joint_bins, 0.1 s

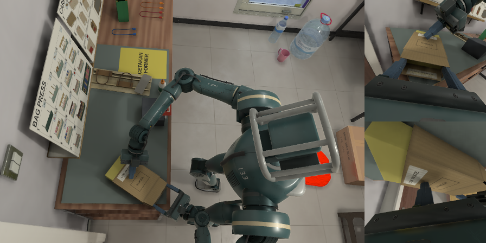R joints 75 26 -90 85 -83 45 -51, 508 39 80, 8 65 -75, -97 -12 -21, 0. L joints 38 58 -98 132 131 55 98, 373 105 60, 85 -44 -27, -46 -89 0, 91. Torso joints 385. Base. Camera 409 281 1259, -8 -40 -91, -99 -8 12

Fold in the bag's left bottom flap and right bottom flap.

128 128 128 128 128 128 128 0 130 132 122 126 120 122 136 232 127 128 128 128
